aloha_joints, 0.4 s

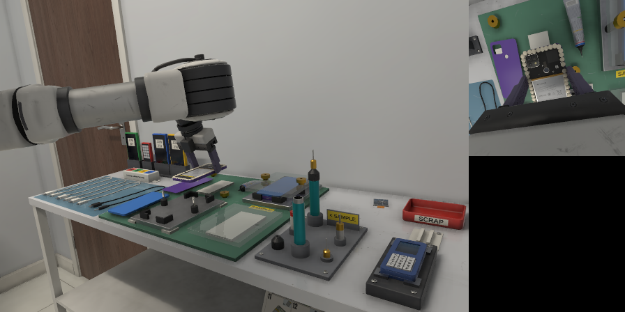R joints 57 94 -92 106 76 -77 -121, 803 -44 939, 34 -5 -94, -14 -99 0, 75. Torso joints 661. Base. Camera 11 -576 1169, 86 47 -21, 46 -88 -8
[0.998, 1.634, -1.599, 1.858, 1.323, -1.337, -2.105, 0.68, 0.661, 0.000, 0.000, 0.000]

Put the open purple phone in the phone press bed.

[1.162, 1.649, -1.595, 2.148, 1.305, -1.369, -1.967, 0.59, 0.660, 0.000, 0.000, 0.000]
